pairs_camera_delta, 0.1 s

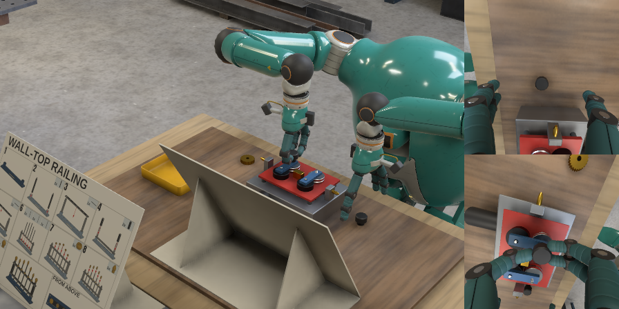R 145 8 1856, -1 85 52, 41 -47 78, 18, tips 0 -20 129, 12 16 131, -12 16 131. L 299 104 1763, -1 86 51, -66 38 -65, 126, tips 0 76 145, 12 -74 147, -12 -74 147. Base. Camera 1082, 1 -85 -52

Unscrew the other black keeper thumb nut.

R: position x=-1 y=+0 z=+0 rotation rx=+0.5 ry=-24.9 rz=-15.8 grip=-15 thumb thumb_x=+0 thumb_y=+8 thumb_z=-4 index index_x=+0 index_y=-7 index_z=-3 middle middle_x=+0 middle_y=-7 middle_z=-3 | L: position x=+0 y=+0 z=+0 thumb thumb_x=+0 thumb_y=+0 thumb_z=+0 index index_x=+0 index_y=+0 index_z=+0 middle middle_x=+0 middle_y=+0 middle_z=+0
